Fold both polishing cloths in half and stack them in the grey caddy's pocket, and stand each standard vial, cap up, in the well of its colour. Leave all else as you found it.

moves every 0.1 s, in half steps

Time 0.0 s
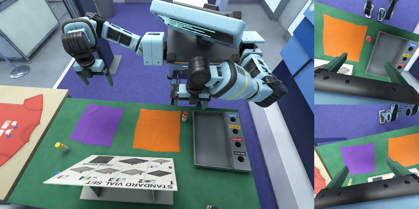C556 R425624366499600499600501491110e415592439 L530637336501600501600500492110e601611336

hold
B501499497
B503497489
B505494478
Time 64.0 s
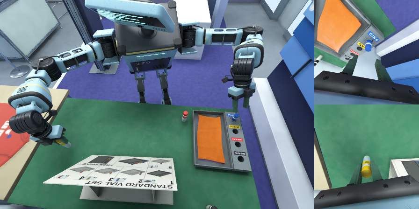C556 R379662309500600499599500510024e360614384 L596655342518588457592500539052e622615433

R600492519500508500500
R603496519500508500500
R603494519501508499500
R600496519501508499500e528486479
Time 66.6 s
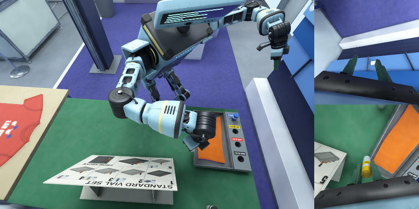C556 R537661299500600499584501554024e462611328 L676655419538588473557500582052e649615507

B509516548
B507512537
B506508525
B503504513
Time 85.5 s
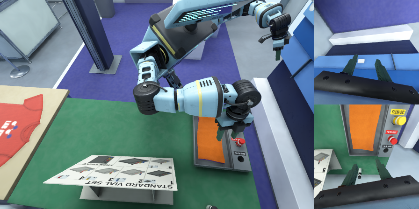C556 R560641298500595469599504511052e486602326 L685655437541588477548500588052e650615525

R465518411484520496500e479512497
R470532409489516498500
R474542408490512499500
R478546409491510497500
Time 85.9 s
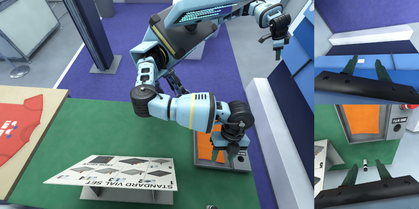C556 R553647278497592460600502497052e484606325 L685655437541588477548500588052e650615525

R480550407491508497500
R480550407491508497500
R481550412493508499500e523522496
R483546419493506499500e527518498
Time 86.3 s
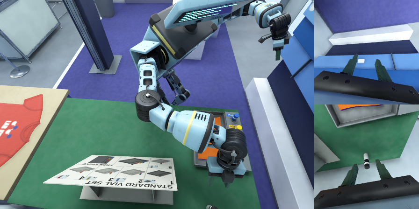C556 R548658257495590456599501490052e487612324 L685655437541588477548500588052e650615525

R488532440494504497500
R491520462496504499500
R498508482
hold
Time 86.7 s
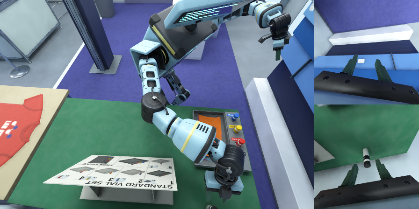C556 R546663248494588453599500487052e491615324 L685655437541588477548500588052e650615525

hold
R500500500
hold
R498506493
R498514485
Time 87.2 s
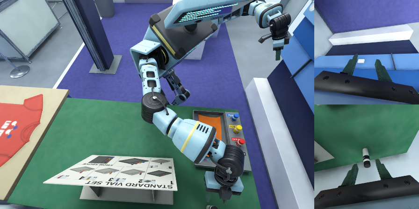C556 R545663247494588453599500487052e491615324 L685655437541588477548500588052e650615525

R498526476
R495536470
R495544470501498499500
R498546473
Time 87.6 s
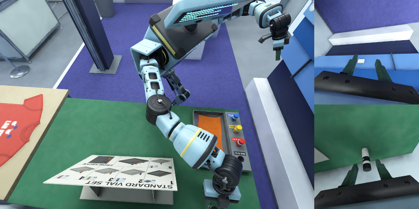C556 R544670241494589454599500488052e496620324 L685655437541588477548500588052e650615525

R499536480
R500522489
R500510494
hold
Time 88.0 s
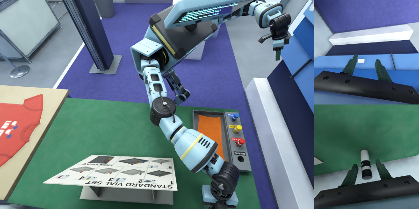C556 R544676238495589454599500488052e499623324 L685655437541588477548500588052e650615525

hold
R500500500499500501465
hold
hold
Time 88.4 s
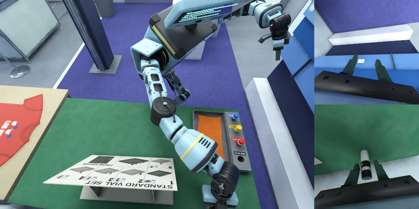C556 R544676238494588453599500488035e500623324 L685655437541588477548500588052e650615525

hold
hold
hold
R499498501500500500493
hold
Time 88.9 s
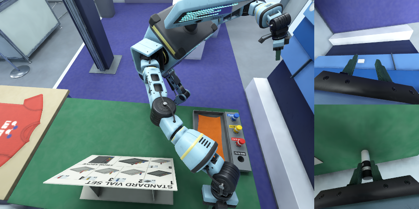C556 R544676238494588453599500488024e499623324 L685655437541588477548500588052e650615525

R500500500
hold
hold
hold
hold
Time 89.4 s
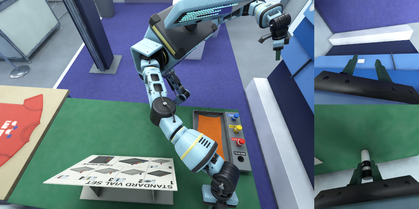C556 R544676238494588453599500488024e499623324 L685655437541588477548500588052e650615525

R500486500
R502470504
R505452513
R512442522500498500500
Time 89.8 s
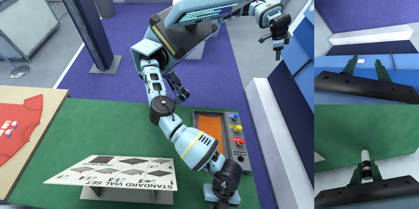C556 R545670240494588453599500488024e498621324 L685655437541588477548500588052e650615525

R531450537500492500500e487466502 Le500500500
R549466553500488500500e490470502
R562480568501484501500e496480502
R569490575503482500500e500488503
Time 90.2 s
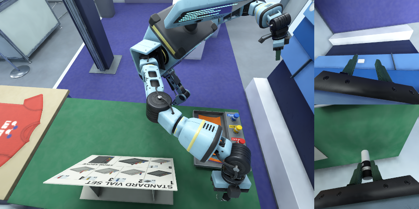C556 R555662251498588453600500497024e496614324 L685655437541588477548500588052e650615525

R574492576501482499500e511488502
R572494578500482500500e516490504
R572490578500482500500e523488505
R575492578500482500500e527486509
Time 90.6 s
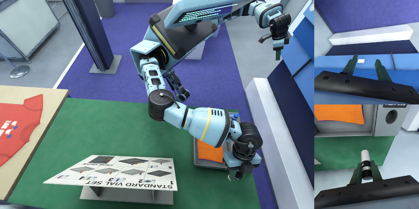C556 R571660268505588453599500511024e499612325 L685655437541588477548500588052e650615525

R574494576501482499500
R571498574503482500500
R558504562500484500500
R543514548500488500500
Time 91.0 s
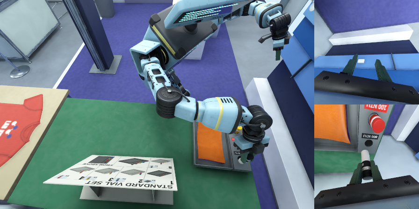C556 R586660283511588454597500524024e506611327 L685655437541588477548500588052e650615525

R525520526
R509518508
R501510501
hold
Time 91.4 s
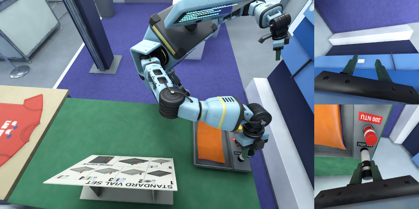C556 R590663287512588455597500526024e508612327 L685655437541588477548500588052e650615525

hold
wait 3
R500502500
R500504497
R498508496
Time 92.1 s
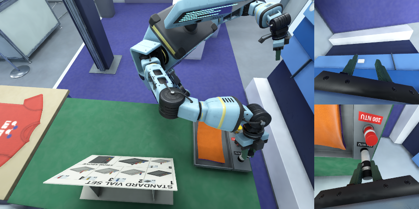C556 R590664286512588455597500526024e508613327 L685655437541588477548500588052e650615525

R498510496
R500510497e501496501
R500510497
R500510500
